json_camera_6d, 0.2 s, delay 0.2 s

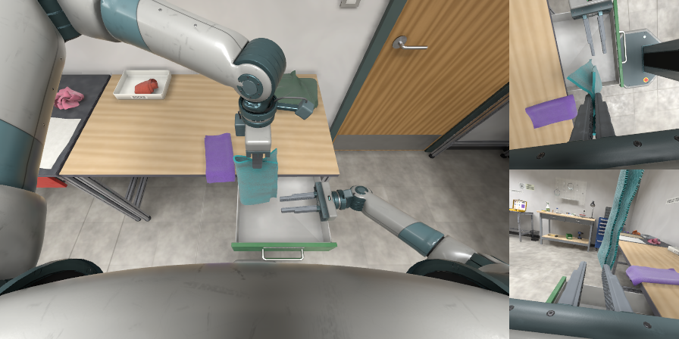R 103 123 727, -99 10 6, -5 -86 50, 30. L 7 -20 539, 0 50 87, 1 87 -50, 5. Base. Head 0 60. Camera 1609, 0 -50 -87
{"right": {"position": [0.103, 0.123, 0.727], "rotation": [-0.102, -0.493, -0.864, -0.054, -0.864, 0.500], "gripper": 0.030}, "left": {"position": [0.007, -0.020, 0.539], "rotation": [1.000, -0.006, 0.000, 0.005, 0.866, -0.499], "gripper": 0.005}, "base": [0.000, 0.000, 0.000], "head": [0.001, 1.045]}

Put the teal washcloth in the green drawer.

{"right": {"position": [0.076, 0.123, 0.728], "rotation": [-0.103, -0.492, -0.864, -0.055, -0.865, 0.499], "gripper": 0.030}, "left": {"position": [0.007, -0.020, 0.539], "rotation": [1.000, -0.003, -0.002, 0.002, 0.866, -0.499], "gripper": 0.000}, "base": [0.000, 0.000, 0.000], "head": [0.001, 1.045]}
